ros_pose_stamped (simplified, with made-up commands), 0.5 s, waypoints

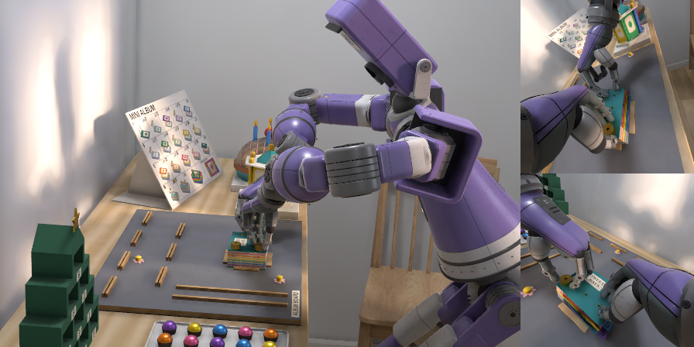R 435 18 77, -10 32 -94, 95 31 0, 13, tips 15 33 124, 23 61 125, 6 61 126, -10 41 66. L 419 112 77, 0 1 -100, -54 84 1, 23, tips 15 -28 124, 24 -66 126, 7 -66 125, -10 -41 61. Base. Camera 365 1854 763, 4 -96 -28, -100 -5 6
right_pose: {position: {x: 0.4353, y: 0.0178, z: 0.0769}, orientation: {x: -0.577, y: -0.799, z: -0.102, w: 0.137}}
right_gripper: {position: 0.0135}
right_thumb: {thumb_x: 0.0152, thumb_y: 0.0327, thumb_z: 0.1239}
right_index: {index_x: 0.0234, index_y: 0.0611, index_z: 0.1253}
right_middle: {middle_x: 0.0062, middle_y: 0.0612, middle_z: 0.1255}
right_ring: {ring_x: -0.0098, ring_y: 0.0405, ring_z: 0.0661}
left_pose: {position: {x: 0.4194, y: 0.1122, z: 0.0767}, orientation: {x: 0.280, y: -0.960, z: -0.003, w: 0.001}}
left_gripper: {position: 0.0229}
left_thumb: {thumb_x: 0.0151, thumb_y: -0.0282, thumb_z: 0.1239}
left_index: {index_x: 0.0241, index_y: -0.0664, index_z: 0.1258}
left_middle: {middle_x: 0.0065, middle_y: -0.0658, middle_z: 0.1253}
left_ring: {ring_x: -0.0099, ring_y: -0.0412, ring_z: 0.0613}
base: {forward: 0.0000, left: 0.0000, turn_left: 0.000}

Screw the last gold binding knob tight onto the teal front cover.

right_pose: {position: {x: 0.4348, y: 0.0175, z: 0.0743}, orientation: {x: -0.577, y: -0.798, z: -0.102, w: 0.143}}
right_gripper: {position: 0.0157}
right_thumb: {thumb_x: 0.0152, thumb_y: 0.0325, thumb_z: 0.1239}
right_index: {index_x: 0.0234, index_y: 0.0602, index_z: 0.1252}
right_middle: {middle_x: 0.0072, middle_y: 0.0651, middle_z: 0.1265}
right_ring: {ring_x: -0.0098, ring_y: 0.0405, ring_z: 0.0653}
left_pose: {position: {x: 0.4220, y: 0.1123, z: 0.0768}, orientation: {x: 0.392, y: -0.920, z: 0.001, w: -0.003}}
left_gripper: {position: 0.0218}
left_thumb: {thumb_x: 0.0151, thumb_y: -0.0284, thumb_z: 0.1239}
left_index: {index_x: 0.0240, index_y: -0.0654, index_z: 0.1258}
left_middle: {middle_x: 0.0065, middle_y: -0.0659, middle_z: 0.1253}
left_ring: {ring_x: -0.0099, ring_y: -0.0402, ring_z: 0.0643}
base: {forward: -0.0005, left: 0.0000, turn_left: 0.000}
